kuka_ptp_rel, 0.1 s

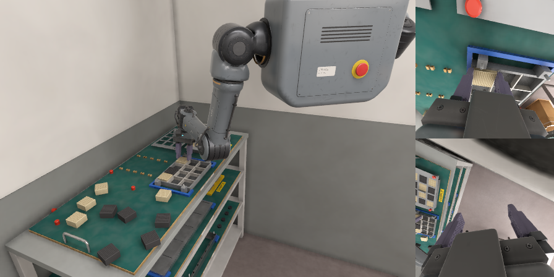R joints 121 22 -123 84 -73 30 149, 560 -173 399, 0 0 -100, 0 -100 0, 94. L joints 5 7 11 90 -10 -105 -36, 419 379 48, -17 12 -98, -56 -83 0, 46. Torso joints 536. Base. Camera -725 455 656, 90 -15 -41, -18 -98 -3

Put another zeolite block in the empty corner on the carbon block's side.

L: GRIP(56.2)
